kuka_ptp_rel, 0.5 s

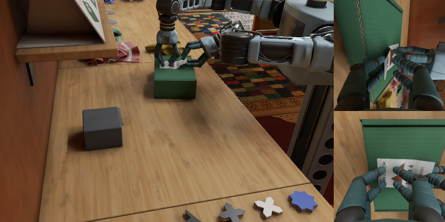R joints 94 30 -90 81 93 -92 -130, 535 -133 897, 0 0 -100, -100 -2 0, 13, tips 19 -14 131, 19 15 131, -19 16 131, -19 -15 131. L joints 87 -10 -99 98 31 -102 -73, 454 -133 909, 85 1 -53, 53 1 85, 17, tips 19 17 131, 19 -16 131, -19 -19 132, -19 16 131. Torso joints 599. Base. Camera 564 1040 1396, -3 -85 -53, -100 1 3

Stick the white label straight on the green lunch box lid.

R: PTP_REL {A1 -0.06, A2 -0.18, A3 -0.02, A4 -0.39, A5 -0.02, A6 0.02, A7 -0.21}
R: GRIP(14.3)
R: SET_index({index_x 0.0, index_y 0.0, index_z 1.0})
L: PTP_REL {A1 -0.23, A2 -0.89, A3 0.26, A4 2.21, A5 0.33, A6 -2.83, A7 1.39}
L: GRIP(16.2)
L: SET_middle({middle_x 0.0, middle_y 1.1, middle_z -0.6})
